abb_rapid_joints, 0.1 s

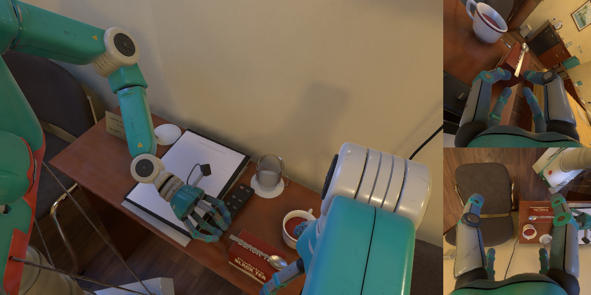R joints 81 47 -68 85 91 -92 -36, 518 -198 1066, 0 0 -100, 0 100 0, 126, tips 0 -73 123, 72 0 123, 0 72 123, -72 0 123. L joints 45 34 -97 95 -55 -37 -63, 427 24 830, 64 -70 -32, 22 -23 95, 32, tips 0 23 123, 22 0 123, 0 -22 123, -22 0 123. Torso joints 530. Camera 368 -325 1517, 12 64 -76, 98 -21 -2
T_ROB_R: MoveAbsJ [81.1,46.9,-68.3,84.6,90.5,-92.3,-36.3], vmax, fine, tool0;
T_ROB_R: g_MoveTo 126.1;
T_ROB_R: Set_thumb [0.0,-72.5,123.2];
T_ROB_R: Set_index [72.4,0.0,123.3];
T_ROB_R: Set_middle [0.0,72.4,123.3];
T_ROB_R: Set_ring [-72.4,0.0,123.3];
T_ROB_L: MoveAbsJ [45.4,34.4,-96.9,94.8,-54.9,-36.9,-62.8], vmax, fine, tool0;
T_ROB_L: g_MoveTo 31.8;
T_ROB_L: Set_thumb [0.0,22.8,123.1];
T_ROB_L: Set_index [22.4,0.0,122.8];
T_ROB_L: Set_middle [0.0,-22.4,122.8];
T_ROB_L: Set_ring [-22.4,0.0,122.8];
Set_torso [529.7];

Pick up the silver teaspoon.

T_ROB_L: MoveAbsJ [45.2,33.6,-96.4,93.8,-55.1,-36.9,-62.3], vmax, fine, tool0;
T_ROB_L: g_MoveTo 31.7;
T_ROB_L: Set_thumb [0.0,22.9,122.4];
T_ROB_L: Set_index [22.3,0.0,122.7];
T_ROB_L: Set_middle [0.0,-22.3,122.7];
T_ROB_L: Set_ring [-22.3,0.0,122.7];
